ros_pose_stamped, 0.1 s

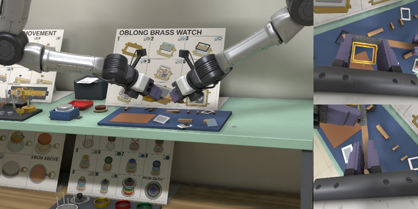R 250 -79 938, 41 72 -57, 88 -48 2, 11. L 281 18 936, 70 -41 -59, -50 -86 0, 45. Base. Camera -1285 -562 1331, 91 33 -25, 33 -94 -5
right_pose: {position: {x: 0.2497, y: -0.0788, z: 0.9379}, orientation: {x: -0.760, y: -0.455, z: -0.404, w: 0.229}}
right_gripper: {position: 0.0109}
left_pose: {position: {x: 0.2809, y: 0.0178, z: 0.9363}, orientation: {x: 0.861, y: -0.233, z: 0.437, w: 0.118}}
left_gripper: {position: 0.0448}
base: {forward: 0.0000, left: 0.0000, turn_left: 0.000}

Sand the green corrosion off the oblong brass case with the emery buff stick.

right_pose: {position: {x: 0.2369, y: -0.0974, z: 0.9370}, orientation: {x: -0.759, y: -0.458, z: -0.401, w: 0.231}}
right_gripper: {position: 0.0000}
left_pose: {position: {x: 0.2817, y: 0.0176, z: 0.9366}, orientation: {x: 0.860, y: -0.233, z: 0.438, w: 0.118}}
left_gripper: {position: 0.0350}
base: {forward: 0.0000, left: -0.0001, turn_left: 0.000}
